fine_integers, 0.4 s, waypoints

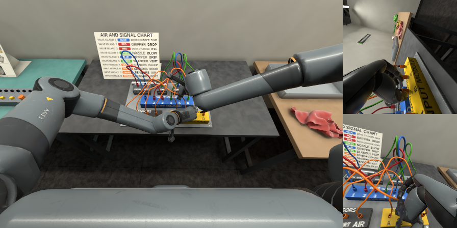R 546 -40 218, 3 36 -93, 91 -39 -12, 0, tips 17 37 107, 24 51 109, 6 45 63, -14 42 56. L 514 -87 99, 65 -4 -76, -15 97 -18, 26, tips 17 -25 124, 25 -68 124, 6 -68 124, -14 -68 121. Base. Head 0 57. Camera 120 0 713, 54 0 -84, 0 -100 0
54572,-3996,21825,-23766,-15370,-3244,0,1711,3723,10707,2425,5075,10891,560,4512,6347,-1353,4245,5617,51424,-8692,9866,-2695,24211,-1500,2629,1737,-2530,12368,2542,-6782,12441,560,-6836,12417,-1448,-6822,12099,0,0,0,-6,9994

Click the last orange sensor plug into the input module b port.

54524,-3979,21860,-23767,-15370,-3243,0,1777,4328,10455,2327,4500,10508,560,4514,6338,-1342,4249,5609,52012,-8299,9348,-2492,24530,-815,2680,1726,-2536,12371,2525,-6801,12445,560,-6899,12420,-1407,-6747,12124,2,1,-4,-5,9988
